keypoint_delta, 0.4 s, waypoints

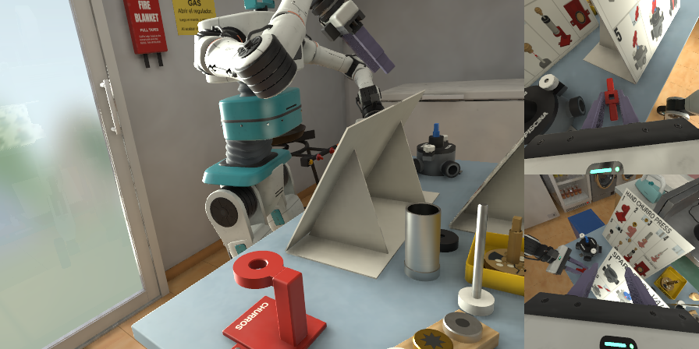R 273 53 882, 63 78 6, 9 0 -100, 64. L 330 354 1023, 0 74 -67, -100 0 0, 29. Base. Camera 386, -4 31 95, 99 12 0

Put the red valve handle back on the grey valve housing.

R500500500 L532403499583500499559500536 B500500500
